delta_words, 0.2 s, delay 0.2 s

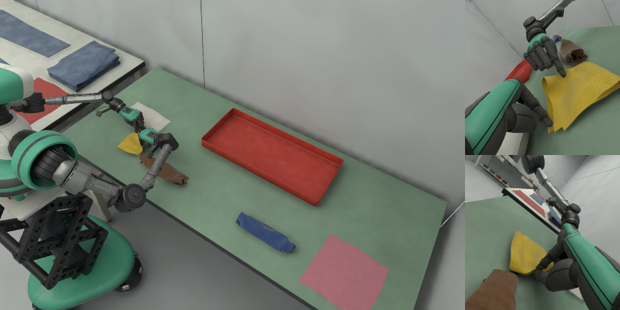R -393 1246 1134, -35 90 27, -73 -45 52, 0, tips 14 39 125, 16 52 126, 7 45 63, -10 43 56, -22 42 51. L -430 1261 1235, 38 90 -22, -78 44 44, 0, tips 9 -57 117, 21 -30 116, 6 -47 65, -10 -43 56, -22 -42 51. Base. Camera 1274, 2 76 65, 100 -3 0

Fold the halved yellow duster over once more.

R right 2 down 1 away 6 tipaway 0 open 1t506540478i509460475m500500501r500500500l501499500 L left 1 down 2 away 2 tipaway 0 open 1t510481489i503514489m500502499r500501501l500500500 B500500500
